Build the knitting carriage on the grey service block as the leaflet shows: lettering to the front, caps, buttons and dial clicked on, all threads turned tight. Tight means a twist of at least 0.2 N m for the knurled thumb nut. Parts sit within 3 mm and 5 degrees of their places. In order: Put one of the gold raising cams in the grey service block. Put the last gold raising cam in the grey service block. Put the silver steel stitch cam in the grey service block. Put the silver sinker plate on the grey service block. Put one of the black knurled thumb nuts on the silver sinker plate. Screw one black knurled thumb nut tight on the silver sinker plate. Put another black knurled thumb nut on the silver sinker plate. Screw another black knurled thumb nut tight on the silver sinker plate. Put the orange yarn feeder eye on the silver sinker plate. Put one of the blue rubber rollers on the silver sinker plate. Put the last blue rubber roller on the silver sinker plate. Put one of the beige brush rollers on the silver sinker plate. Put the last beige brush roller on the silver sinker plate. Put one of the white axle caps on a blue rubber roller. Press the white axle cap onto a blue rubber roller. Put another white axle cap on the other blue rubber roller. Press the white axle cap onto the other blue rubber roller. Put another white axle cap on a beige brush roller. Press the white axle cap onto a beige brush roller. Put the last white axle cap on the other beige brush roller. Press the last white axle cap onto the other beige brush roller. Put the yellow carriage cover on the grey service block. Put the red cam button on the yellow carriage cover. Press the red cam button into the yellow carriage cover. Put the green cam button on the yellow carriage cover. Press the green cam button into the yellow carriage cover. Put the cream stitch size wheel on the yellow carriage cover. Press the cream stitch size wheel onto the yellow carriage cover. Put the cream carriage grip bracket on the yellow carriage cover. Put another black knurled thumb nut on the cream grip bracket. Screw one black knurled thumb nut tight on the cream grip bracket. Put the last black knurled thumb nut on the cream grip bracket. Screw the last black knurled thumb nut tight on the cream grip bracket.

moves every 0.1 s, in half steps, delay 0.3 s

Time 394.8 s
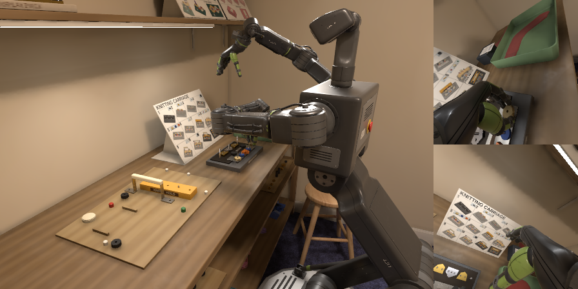C522 R512550589500600500418500558096t515488623i521606624m504606625r487607622l472604602e599535591 L540628578499600500529500404022t516473624i524437625m506435625r490458559l479459553e506575489

L499510498e503522496
L499504498m500504499e501510497
Le502506499
hold
L501500497
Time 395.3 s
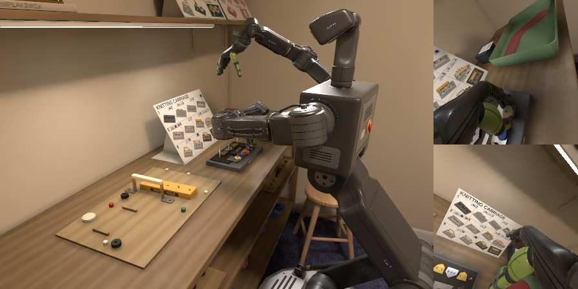C522 R512550589500600500418500558096t515488623i521606624m504606625r487607622l472604602e599535591 L540632578499600500529500404022t516473624i524437625m506435625r490458559l479459553e507580489

Lt500495499m500503499
Lt500498500i500501500m500501500
L501498497t500501500i500499500m500499500
Lt500503500i500496500m500497500
Lt500505500i500494500m500495500
Lt500505500i500491500m500495500r500500502l500500502
Lt500502500r500500503
Li500497500m501497500r500502506l501502503
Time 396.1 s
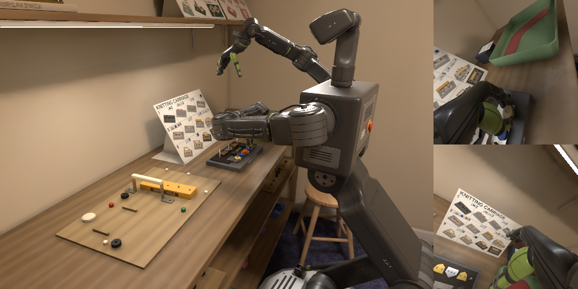C522 R512550589500600500418500558096t515488623i521606624m504606625r487607622l472604602e599535591 L540632578499600500529500404025t515475624i524436625m506433625r490458559l479459553e507580489

Ll501502503
Li499501500l500501504
Lm500499500r500500502
Ll500500502
L501494497
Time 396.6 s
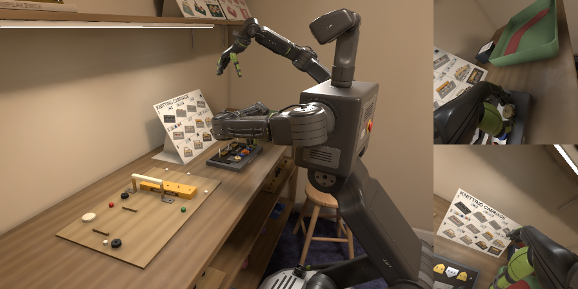C522 R512550589500600500418500558096t515488623i521606624m504606625r487607622l472604602e599535591 L540632578499600500529500404035t515478624i524428625m506428625r490460564l479461556e507580489

L501478497m500501500
L501464497
L501472497
hold
hold
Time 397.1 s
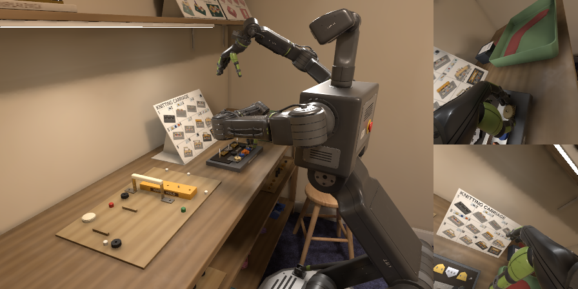C522 R512550589500600500418500558096t515488623i521606624m504606625r487607622l472604602e599535591 L540630578499600500529500404035t515478624i523428625m506428625r490460566l479461559e507580489

hold
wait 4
L501470497t500495500i500505500m500505500
L494444494502498499500
L472442474502490499500t500495500i500505500m500505500
L443458452500480500500i500501500m500501500e461478462
